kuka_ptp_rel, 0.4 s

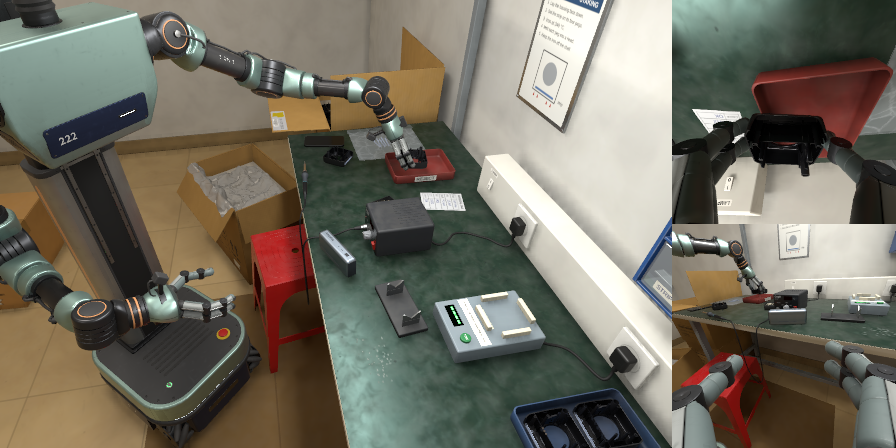R joints -9 4 101 79 -70 7, 439 -45 85, 33 92 -21, 94 -34 0, 90, tips 0 -54 145, 12 53 147, -12 53 147. L joints 14 55 66 47 -63 -76, 522 676 79, 40 24 -89, -52 85 -1, 74, tips 0 48 145, 12 -43 146, -12 -43 147. Torso joints 670. Camera 1005 -404 773, -44 63 -64, 82 57 -1

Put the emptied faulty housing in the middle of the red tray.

R: PTP_REL {A1 -0.06, A2 0.06, A3 0.07, A4 0.07, A5 0.02, A6 -0.01}
R: GRIP(90.6)
L: PTP_REL {A1 13.59, A2 -2.42, A3 -20.26, A4 -0.05, A5 2.84, A6 -17.47}
L: GRIP(59.1)
